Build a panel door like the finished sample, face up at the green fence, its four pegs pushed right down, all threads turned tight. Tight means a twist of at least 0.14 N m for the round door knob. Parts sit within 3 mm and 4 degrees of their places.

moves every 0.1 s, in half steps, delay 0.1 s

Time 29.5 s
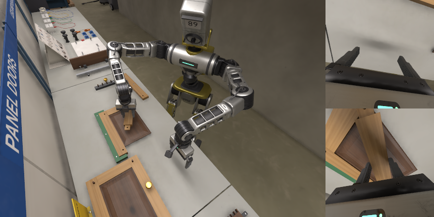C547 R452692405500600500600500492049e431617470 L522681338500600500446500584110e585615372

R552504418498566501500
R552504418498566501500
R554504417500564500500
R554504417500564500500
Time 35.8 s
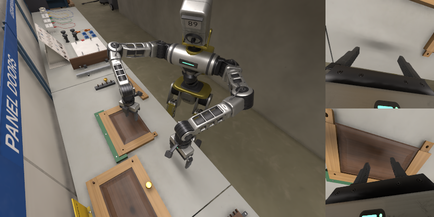C547 R454691408500600499589500455058e431616471 L522682338500600500446500584110e585615372

R477498597502462499500
R478500599502464499500
R481500602502466499500
R483498603500466500500
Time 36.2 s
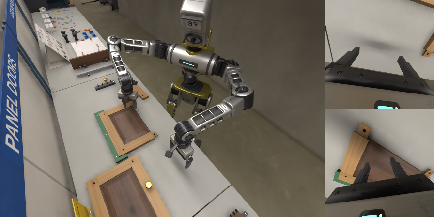C547 R449690430500600500598500481058e425616493 L522682338500600500446500584110e585615372

R484498605500466500504
R485500607502466499500
R487500606503466501500
R489500606503466501500
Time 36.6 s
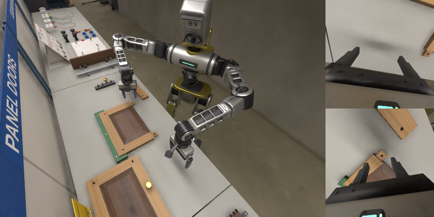C547 R446690454500600499600500508062e427623520 L522682338500600500446500584110e585615372

R487498606500468500500
R485498607500468500500e585566614
R487498606502466499504e596562604
R487500606502466499500e606550590
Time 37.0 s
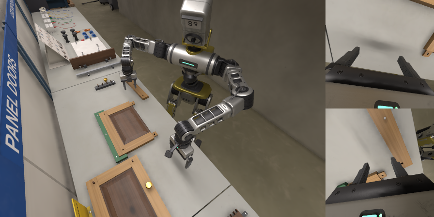C547 R443689480500600499593500536066e447640552 L522681338500600500446500584110e585615372

R485500609503468501500e613530579
R487500608503466501500e614502570
R489500601502468499500e603468559
R491498565502482499500e560466532
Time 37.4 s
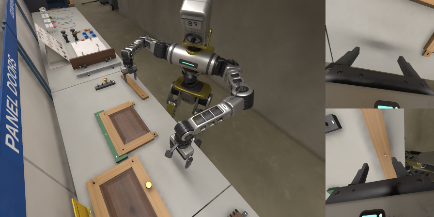C547 R440690501500600499583500556066e466643565 L522681338500600500446500584110e585615372

R495498521503494501503
hold
R499500498500500500500
hold
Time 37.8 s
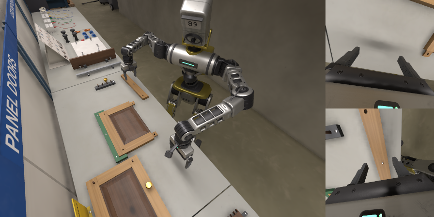C547 R440689506500600500580500560069e474639569 L522682338500600500446500584110e585615372

hold
hold
R502524499
R504548499
R503554501e502504499
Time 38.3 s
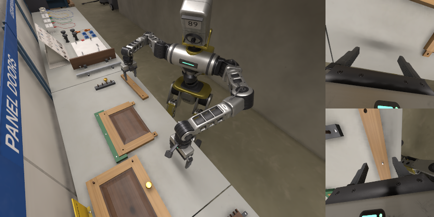C547 R440691506500600500580500560069e474639569 L522681338500600500446500584110e585615372

R501550502e499504498
R500536500e497504497
R500520500
R500508500
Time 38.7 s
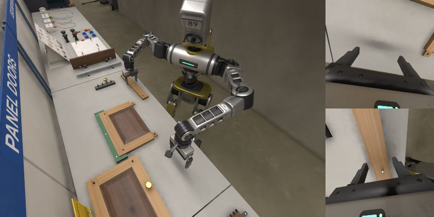C547 R440702506500600500580500560069e474639569 L522682338500600500446500584110e585615372

hold
hold
R500500500500500500460
R500500500500500500460
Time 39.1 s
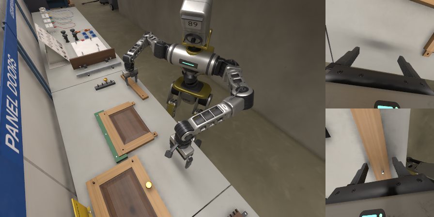C547 R440703506500600500580500560069e474639569 L522681338500600500446500584110e585615372

R500500500500500500460
R500500500500500500490
R500500500500500500490
R500500500500500500490
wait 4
R501454497
R500412489e490494495
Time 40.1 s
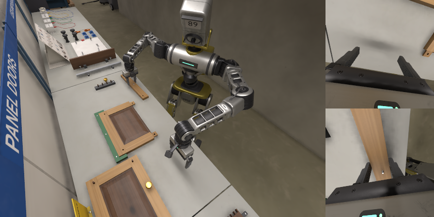C547 R440699506500600500580500560050e474639569 L522682338500600500446500584110e585615372

R503422454e451500481
R503456418500502500500e403494454
R502482397e381484434
R504498392e385482420
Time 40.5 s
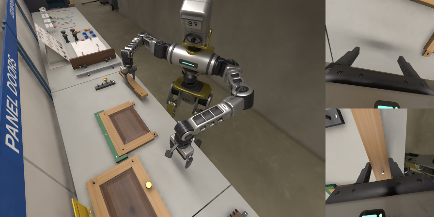C547 R441688490500600500581500559050e456637561 L522682338500600500446500584110e585615372

R504504391
R504504391498502501500
R504506391
R506506390497502499500
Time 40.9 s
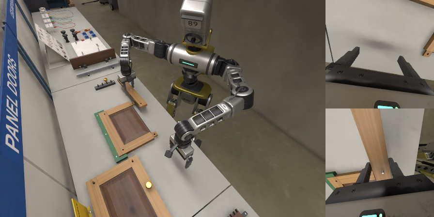C547 R442689469499600501581500558050e439632544 L522682338500600500446500584110e585615372

R513506392
R520506395500502500500
R543506404
R564508418497502499500e486480388
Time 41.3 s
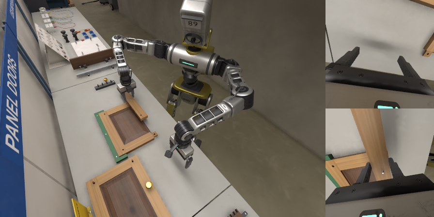C547 R447691444500600501582499557050e425624511 L522682338500600500446500584110e585615372

R584510437497504499500
R595510452
R602508460498502501500
R596508464497502499500
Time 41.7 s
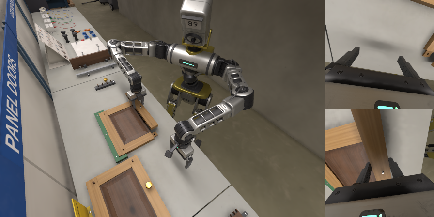C547 R465693433500600501583500555050e424622493 L522681338500600500446500584110e585615372

R558506478
R519500493
hold
hold
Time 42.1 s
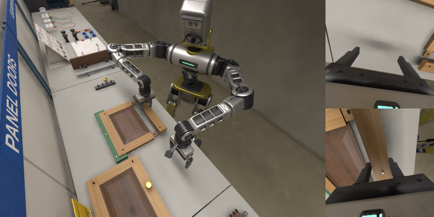C547 R475694429500600500584500555050e427622480 L522681338500600500446500584110e585615372

R496530501e498506501
R493556505500502500500
R496544506
R498520501
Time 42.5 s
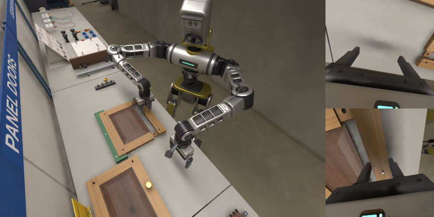C547 R474701430500600500584500554050e427624480 L522682338500600500446500584110e585615372

R497506497500498500500
R492500496500496500500
R490498495500496500500
R492498494500496500500
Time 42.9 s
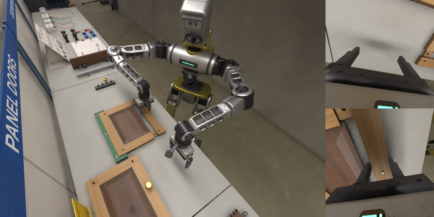C547 R473703429500600500583500556050e427626480 L522682338500600500446500584110e585615372

R497498492
R501500491
R500500494
R496498495500504500500
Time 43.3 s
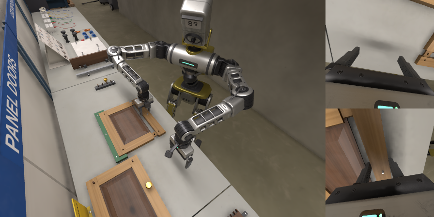C547 R473703428500600500582500557050e427626479 L522682338500600500446500584110e585615372

R494498496
R494500496500504500500
hold
hold
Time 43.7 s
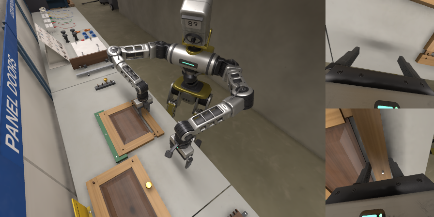C547 R471703427500600500584500554050e427626479 L522682338500600500446500584110e585615372

hold
R490498495
R479498488
R474498486
R476500487
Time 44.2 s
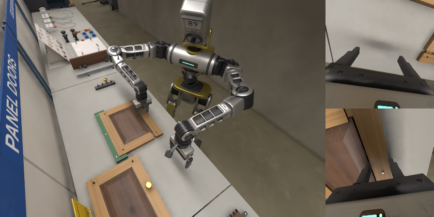C547 R469703426500600500584500554050e427626479 L522682338500600500446500584110e585615372

R487500492
hold
hold
R487500494
hold
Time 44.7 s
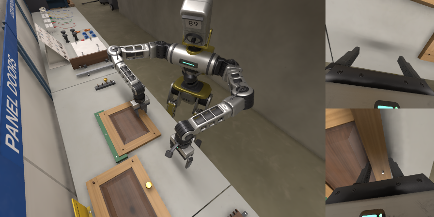C547 R467703424501600501584498554050e427626480 L522681338500600500446500584110e585615372

hold
R487500492497500503500
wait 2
R492500496
R497500499497500503510
R497500499499500503508
hold
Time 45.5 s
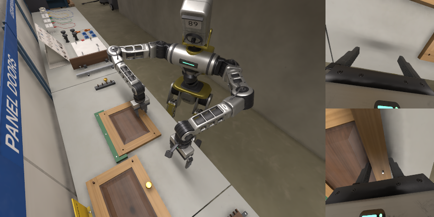C547 R467703424500600500584500554059e427626480 L522682338500600500446500584110e585615372

hold
R501494502
R496460506
R485428512500496500497
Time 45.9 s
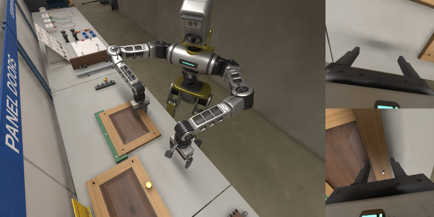C547 R467701425500600500584500554058e426624481 L522682338500600500446500584110e585615372

R460440531503484501500e491468554
R433470551505472502497
R420490562506468504500
R419496565506468504497
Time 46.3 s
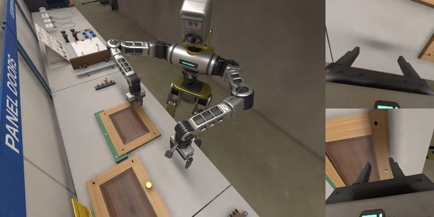C547 R458691431499600501577500564052e425620492 L522682338500600500446500584110e585615372

R419498565506470506500
R419498565505470507496
R418496563505468507500
R416496563505468507497
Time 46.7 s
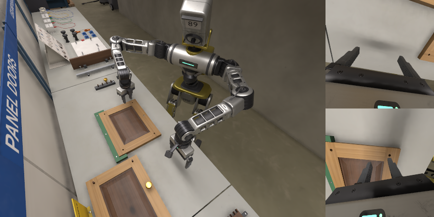C547 R438690447494600504558500582045e426624516 L522681338500600500446500584110e585615372

R416496562505468507500
R418496563505468507500
R418496563503468508500
R416496563503468508494
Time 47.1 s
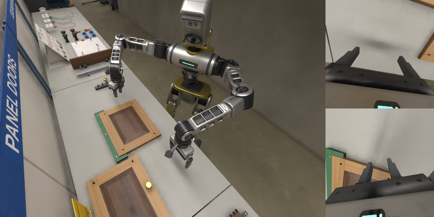C547 R422689459488599505539500592042e429627528 L522682338500600500446500584110e585615372

R418496561503468508500
R418496561502468506497
R418496561502468506500e525516536
R418496561501468508497e524518532
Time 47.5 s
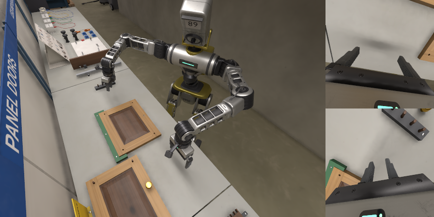C547 R403688473483598502516500599033e436630540 L522682338500600500446500584110e585615372

R418496561501468508500e519514525
R418498561501468508496e515508518
R419498560501468508500e511508513
R424496554498470507500
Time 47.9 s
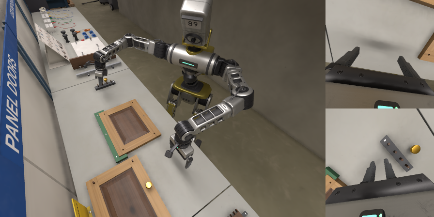C547 R383688488477597497489500599026e441634546 L522681338500600500446500584110e585615372

R453496534499480504500
R485498512
hold
hold
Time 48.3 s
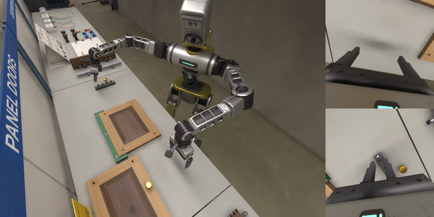C547 R375687494475597494478500597026e441634547 L522682338500600500446500584110e585615372

hold
hold
R503542497
R505580496
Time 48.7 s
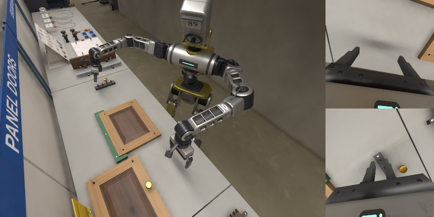C547 R375688494475597494478500597026e441634547 L522681338500600500446500584110e585615372

R504564499
R502528499
hold
hold
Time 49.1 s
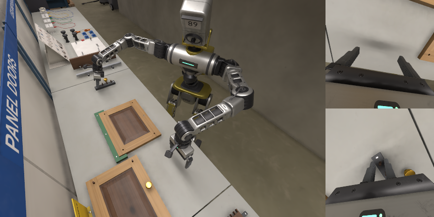C547 R375699494475597494478500597026e440633546 L522681338500600500446500584110e585615372

R500500500500500500475
hold
hold
hold
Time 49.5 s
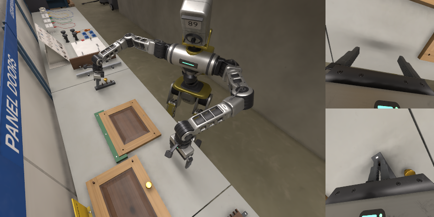C547 R375699494475597494478500597007e440633546 L522682338500600500446500584110e585615372

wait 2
R500462500
R504430492e506508506
R521438463500496500500
R536462432500492500500
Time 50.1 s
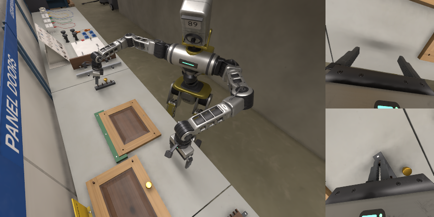C547 R376690492475597494477500597007e440634546 L522681338500600500446500584110e585615372

R543484413500490500500
R547496405500490500500
R549502404500490500500
R549504404500490500500
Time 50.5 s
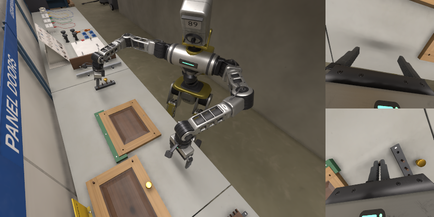C547 R385687476475597493471500596007e436631541 L522682338500600500446500584110e585615372

R549502404499488498500
R549502404499488498500
R552502405500490500500
R552502405498490501500e478476425
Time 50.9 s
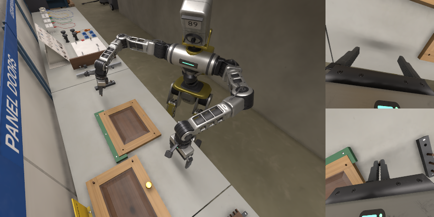C547 R396687454476597491463500593007e429627528 L522681338500600500446500584110e585615372

R549502404498490501500
R547500405500490500500
R549502404499488498500
R549502404499488498500
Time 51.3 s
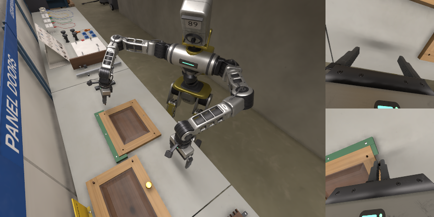C547 R407688433476597489456500590007e425622510 L522681338500600500446500584110e585615372

R550502406500490500500
R549500404498490501500
R550502406498488501500
R550502406500488500500e521494408
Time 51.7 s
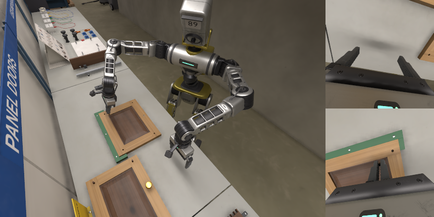C547 R419688409478597487448500585007e426620485 L522681338500600500446500584110e585615372

R549502404500490500500e528496405
R549500404498490501500e534500410
R550502406498490501500
R550502406500490500500
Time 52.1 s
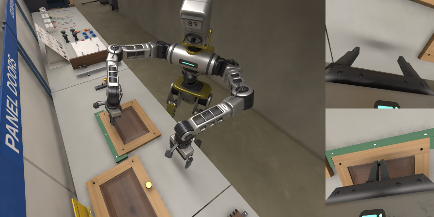C547 R429689391479597485442500582007e431620469 L522682338500600500446500584110e585615372

R549502404500488500500
R549502404498488501500
R549500404498490501500
R545502412500490500500
